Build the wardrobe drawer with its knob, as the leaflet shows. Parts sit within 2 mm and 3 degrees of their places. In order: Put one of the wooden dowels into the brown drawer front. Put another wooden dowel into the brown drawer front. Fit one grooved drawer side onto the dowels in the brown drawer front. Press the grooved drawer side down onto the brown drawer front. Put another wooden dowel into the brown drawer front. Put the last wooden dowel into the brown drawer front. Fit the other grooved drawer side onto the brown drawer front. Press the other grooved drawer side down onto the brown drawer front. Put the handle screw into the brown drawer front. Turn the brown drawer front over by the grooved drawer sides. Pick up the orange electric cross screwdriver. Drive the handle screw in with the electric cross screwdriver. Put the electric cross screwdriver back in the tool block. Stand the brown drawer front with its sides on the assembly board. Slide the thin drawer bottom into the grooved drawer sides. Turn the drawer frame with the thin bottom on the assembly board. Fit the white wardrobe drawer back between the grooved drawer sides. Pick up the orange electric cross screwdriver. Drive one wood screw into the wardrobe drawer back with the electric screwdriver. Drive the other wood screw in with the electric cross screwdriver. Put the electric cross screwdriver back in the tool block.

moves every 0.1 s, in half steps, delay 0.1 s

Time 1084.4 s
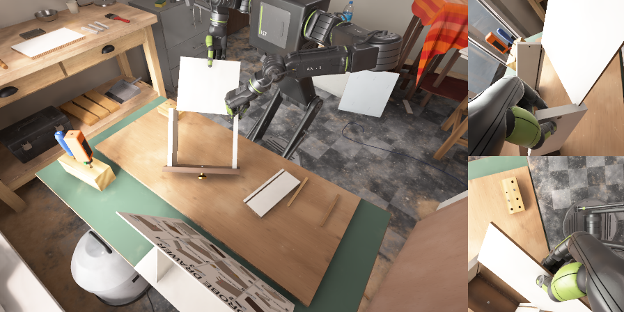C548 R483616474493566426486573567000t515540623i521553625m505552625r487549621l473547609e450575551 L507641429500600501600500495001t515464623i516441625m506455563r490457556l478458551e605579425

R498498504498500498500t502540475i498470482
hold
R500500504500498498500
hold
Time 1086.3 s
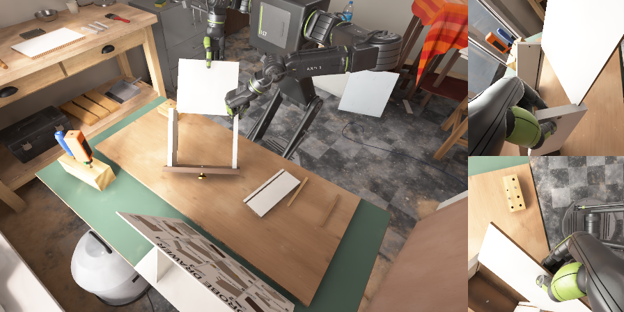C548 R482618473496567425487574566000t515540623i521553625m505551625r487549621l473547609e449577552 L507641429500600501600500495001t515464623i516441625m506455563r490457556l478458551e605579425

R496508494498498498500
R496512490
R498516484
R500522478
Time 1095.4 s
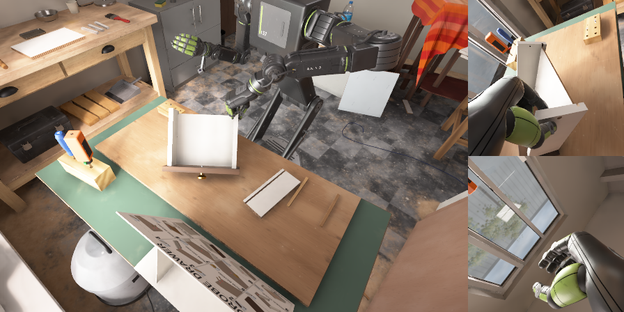C548 R441617515410462478534472410022t515528624i521565625m504566625r487565622l472568610e515673602 L507641429501600501600499495001t515464624i516441625m506455563r490457556l478458551e605579425

R458496497492498466500
R458496501492498466500
R458496503492498466500
R460496506492498466500
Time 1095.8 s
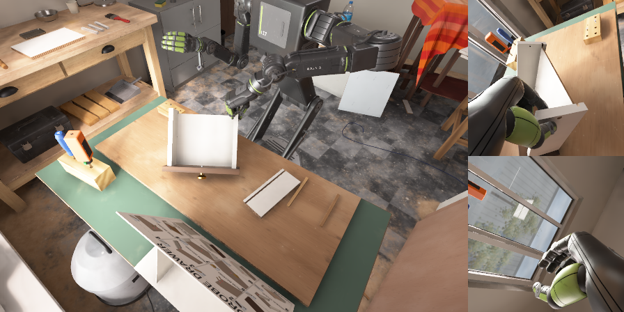C548 R432617514404483478527461412022t515528624i521565625m504566625r487565622l472568610e512674595 L507641429501600501600499495001t515464624i516441625m506455563r490457556l478458551e605579425

R464496510494498466500
R466496512494498466500e466496474
R468496514492500466500e456492487
R470498518492500466500e452490497
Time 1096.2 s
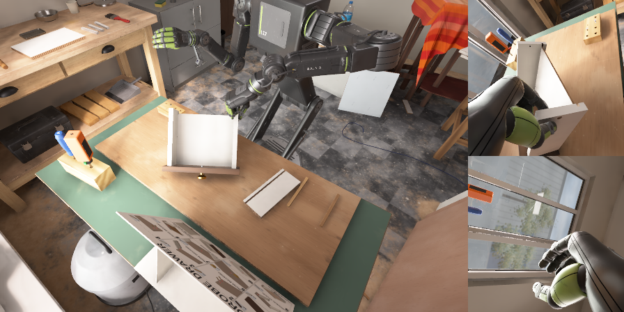C548 R424618515403507476517451415022t515528624i521565625m504566625r487565622l472568610e505673587 L507641429501600501600499495001t515464624i516441625m506455563r490457556l478458551e605579425

R474498522492498466500e450488503
R476496524492498466500e450484509
R480496524492498466500e456484503
R484496526494498466500
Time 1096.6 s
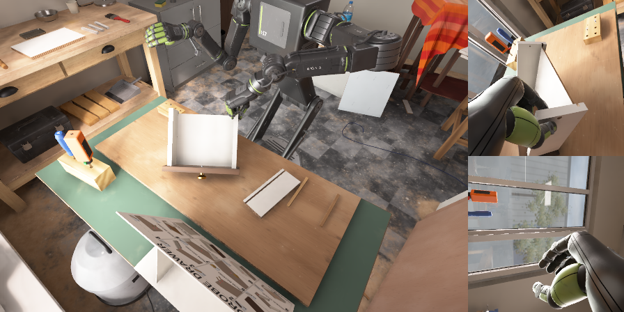C548 R418618518408531474504443418022t515528624i521565625m504566625r487565622l472568610e495671588 L507641429501600501600499495001t515464624i516441625m506455563r490457556l478458551e605579425

R490496528494498466500
R494496528492500466500
R500496528492500466500
R504496528492498468500
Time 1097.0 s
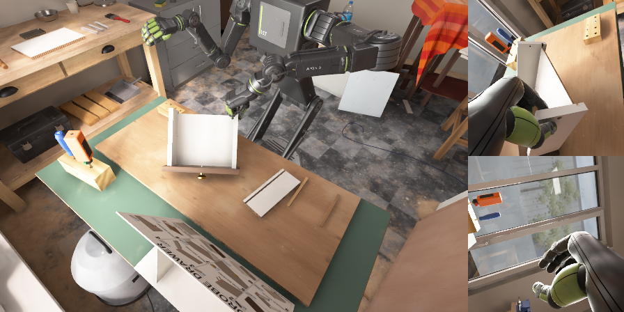C548 R416619523420552471490440421022t515528624i521565625m504566625r487565622l472568610e487668587 L507641429501600501600499495001t515464624i516441625m506455563r490457556l478458551e605579425

R506498526492498468500
R508498526494498466500
R502498522494498464500
R492498520492498466500
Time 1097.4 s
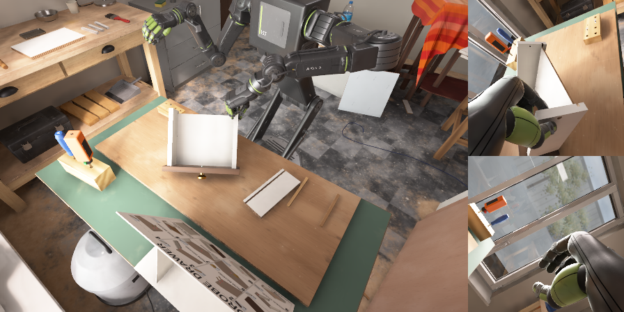C548 R418620529436569466476440424022t515528624i521565625m504566625r487565622l472568610e481665587 L507641429501600501600499495001t515464624i516441625m506455563r490457556l478458551e605579425

R482500518492498466500
R478500516494498466500e464476486
R476498514494498468500
R478498514494500470500
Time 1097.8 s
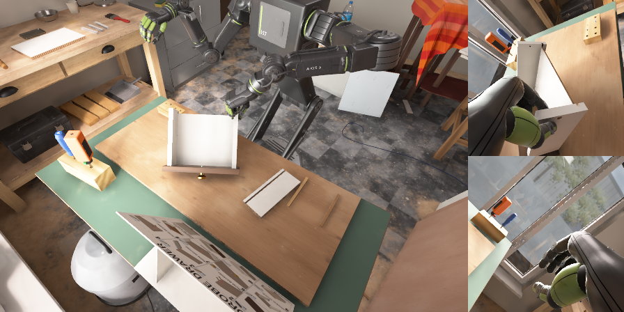C548 R415620532457582462462445426022t515528624i521565625m504566625r487565622l472568610e473660585 L507641429501600501600499495001t515464624i516441625m506455563r490457556l478458551e605579425

R484500512496500478500
R490500508496500486500
hold
R500498502500500498500
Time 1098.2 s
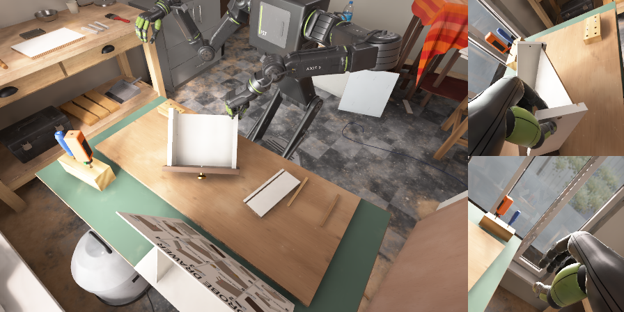C548 R412621534472587458452450428022t515528624i521565625m504566625r487565622l472568610e468656584 L507641429501600501600499495001t515464624i516441625m506455563r490457556l478458551e605579425

hold
R502498502
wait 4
Lt506461477
hold
hold
L502500508496502500500
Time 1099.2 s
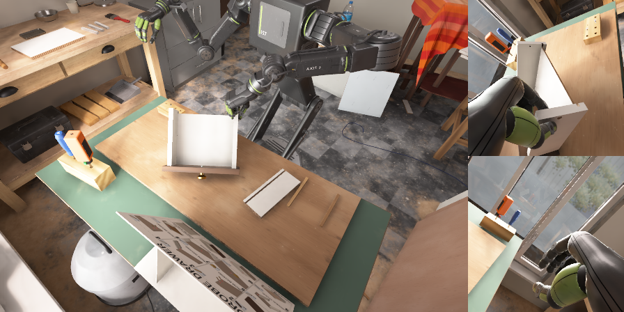C548 R412621534473587458452450428022t515528624i521565625m504566625r487565622l472568610e468656584 L507641429501600501600499495001t515464623i516441625m506455563r490457556l478458551e605579425

L502504514492502500500
R502498502 L502508520488500500500
L504514526486498502500
L504520534482500502500
